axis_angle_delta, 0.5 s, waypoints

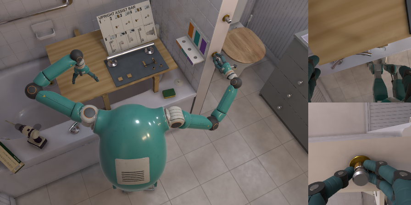R 522 -571 1020, 93 36 2, 1 2 -100, 14, tips 0 -16 145, 12 14 146, -12 16 146. L 398 292 973, 0 0 -100, 1 -100 0, 126, tips 0 75 145, 12 -74 147, -12 -74 147. Base. Camera -623 -63 2329, 52 -5 -85, -6 -100 2

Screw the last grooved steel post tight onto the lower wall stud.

right position: 0.0 0.0 -0.2; rotation: 0.93 0.37 0.03 54.0; gripper: 0.0; thumb: 0.0 1.7 -0.8; index: 0.0 -1.2 -0.5; middle: 0.0 -1.3 -0.5
left position: 0.0 0.0 0.0
base: 0.0 0.0 0.0
